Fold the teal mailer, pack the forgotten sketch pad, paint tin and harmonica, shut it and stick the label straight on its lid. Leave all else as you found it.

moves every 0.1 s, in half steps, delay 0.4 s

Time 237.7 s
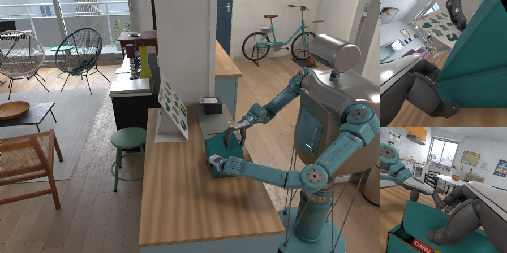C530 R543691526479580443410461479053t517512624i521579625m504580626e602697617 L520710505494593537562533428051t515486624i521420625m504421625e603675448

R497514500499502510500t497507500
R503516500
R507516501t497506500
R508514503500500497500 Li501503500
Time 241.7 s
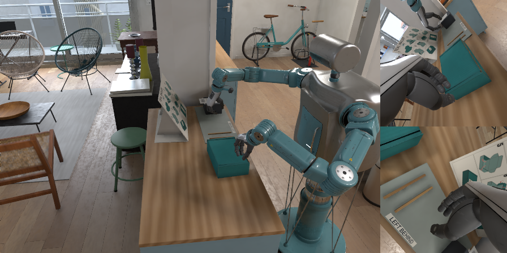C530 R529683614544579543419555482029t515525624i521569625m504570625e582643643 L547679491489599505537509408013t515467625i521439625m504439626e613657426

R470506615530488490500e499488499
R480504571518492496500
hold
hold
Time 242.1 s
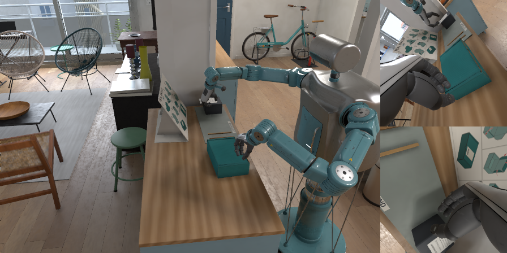C530 R523684642545563563424564489029t515525624i521569625m504570625e583642645 L547679492488599505537509408013t515467625i521439625m504439626e613657426

R500500497
hold
hold
B502497500
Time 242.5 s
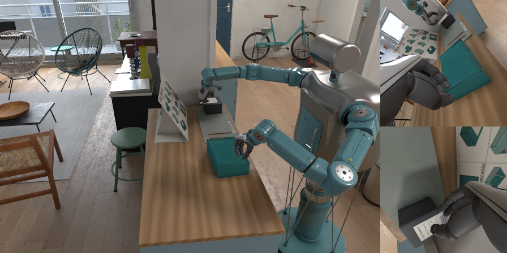C530 R520684651544557570426567492029t515525624i521569625m504570625e583640645 L547679491488599505537509408013t515467625i521439625m504439626e613657426

B509487500
B518474500
B526464499
B529460499
B528462500
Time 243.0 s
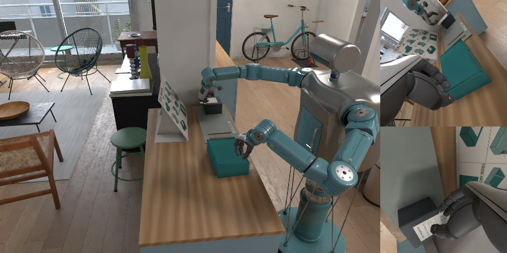C530 R520683651543557570426567492029t515525624i521569625m504570625e581640647 L546678492488599506537510408013t515467625i521439625m504439626e611657428

B522469500
B514481500
hold
hold
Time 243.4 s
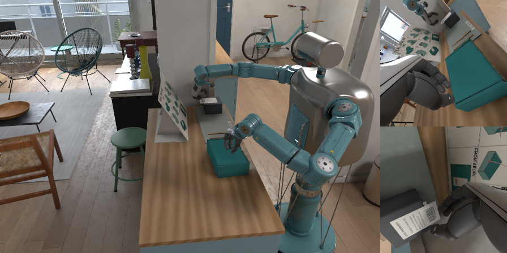C530 R507684667544557569426567492029t515525624i521569625m504570625e567640662 L533679508489599505537509407013t515467625i521439625m504439626e597657444

hold
hold
hold
hold
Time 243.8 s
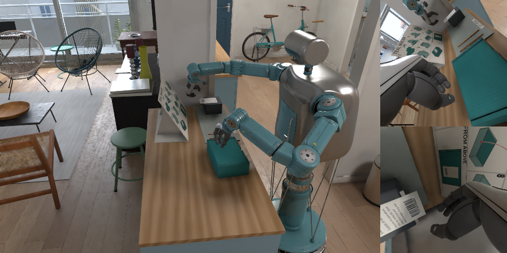C530 R501684674544557569426567492029t515525624i521569625m504570625e563640667 L527679514489599505537509407013t515467625i521439625m504439626e593657448

hold
R501524499500500492500
R501550499503500483500
R500558497504500482500
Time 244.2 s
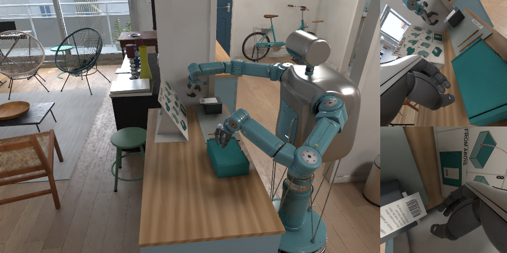C530 R501684673544557569426567492029t515525624i521569625m504570625e563640667 L527679514489599505537509407013t515467625i521439625m504439626e593657448

R503552497501500484500
R507542499500500492500
R511530500500498497500
R517516503
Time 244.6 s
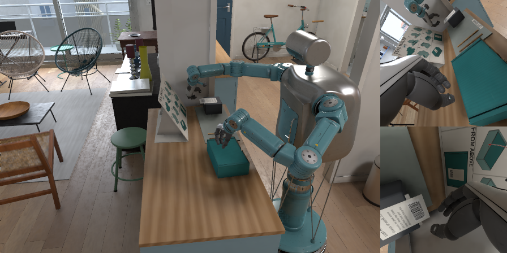C530 R502690673548553570432573493029t515525624i521569625m504570625e561644662 L527679514489599505537509407013t515467625i521439625m504439626e593657448

R520506503500500500500
R521502504
R520502503
R513502501
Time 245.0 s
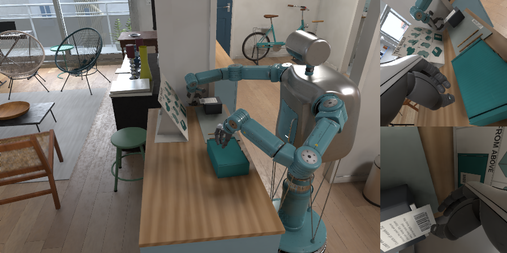C530 R503698673551549571436576493029t515525624i521569625m504570625e561647662 L527679514489599505537509407013t515467625i521439625m504439626e593657448

R506500500
hold
hold
Rt500503500i500497500m500498500
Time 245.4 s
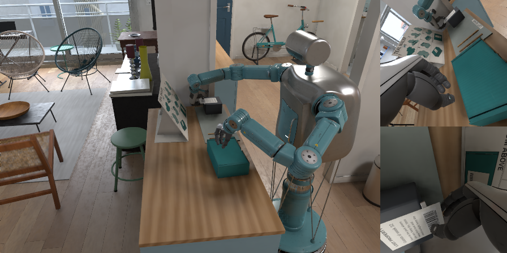C530 R508699673551549571436576493029t515525624i521569625m504570625e564648666 L527679514489599505537509407013t515467625i521439625m504439626e593657448

Rt500505500i500495500m500495500
Rt500505500i500494500
Rt500505500i500494500m500495500
Rt500504500i500494500m500495500
Rt500504500i500494500m500495500
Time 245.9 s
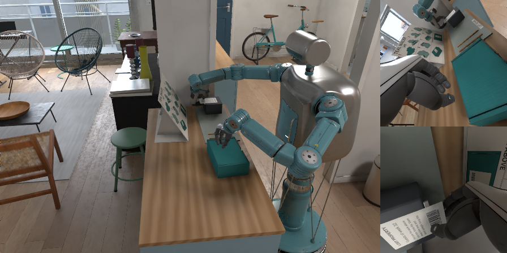C530 R508699673551549571436576493025t515527624i521566626m504567625e564648666 L527679514489599505537509407013t515467625i521439625m504439626e593657448

Rt500504500i500494500m500495500
Rt500505500i500494500m500495500
Rt499505500i500494500m500495500
Rt499505500i500495500m500495500
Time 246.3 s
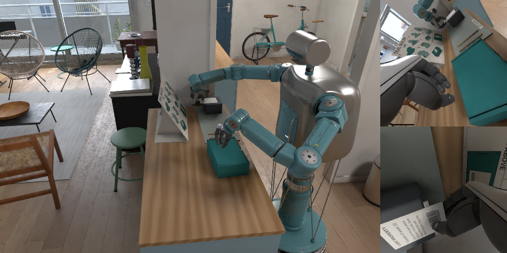C530 R508699673551549571436576493012t516533625i521559626m504561625e564648666 L527679514489599505537509407013t515467625i521439625m504439626e593657448

Rt500500499m500494500
Rt500503499i500497499m500498499
Rt501510497i499494498m500498498
Rt502516495i499492497m500498498
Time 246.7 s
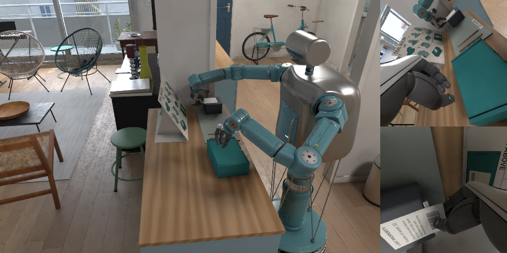C530 R508699673551549571436576493003t515536625i521552626m504556626e564648666 L527679514489599505537509407013t515467625i521439625m504439626e593657448

Rt502520493i499491496m500496498
hold
Ri499493497
hold
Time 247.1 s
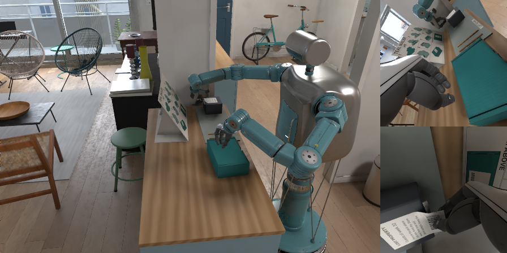C530 R508699673551549571436576493000t515536625i521548625m504554625e564648666 L527679513489599505537509407013t515467625i521439625m504439626e593657448

Rm501495498
Rt503517494
hold
hold
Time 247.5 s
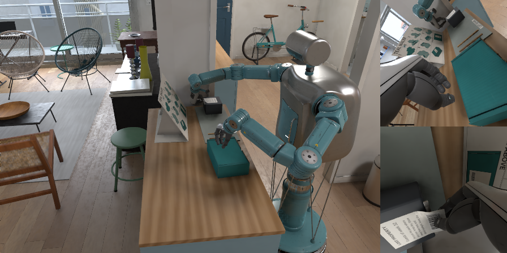C530 R508699673551549571436577493000t514538624i521548625m504554625e564648666 L527679514488599505537509407013t515467625i521439625m504439626e593657448

hold
hold
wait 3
R497492500500500503500
R494480500499500504500
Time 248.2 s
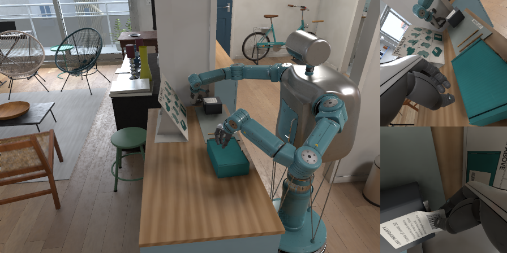C530 R508699673551549571436577493000t514538624i521548625m505553625e564648666 L527679514489599505537509407013t515467625i521439625m504439626e593657448

R492472500499500507500
R490472499499500507500t503511496i500495498m500498498
R489464497499500507500
R486454497499500507500
R480446497500500508500
